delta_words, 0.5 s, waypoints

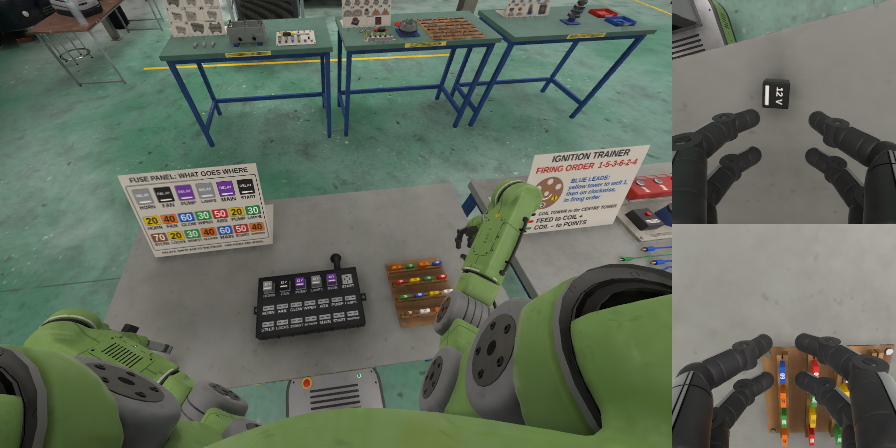R 413 687 365, 0 100 0, 12 0 -99, 18, tips 19 -17 146, 18 17 147, -18 17 146, -18 -17 147. L -485 728 75, 0 100 -2, -99 0 14, 40, tips 18 28 147, 18 -28 147, -18 -28 146, -18 28 147. Base. Head -7 56. Camera 807, 0 83 56, 100 0 0

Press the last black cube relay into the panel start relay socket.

R left 1 away 1 tipaway 0 close 1t500499500i500500500m500500500r500500500 L right 8 down 14 near 14 tipaway 1 cw 2 close 1t500500500i500500500m500500500r500500500 B500500500
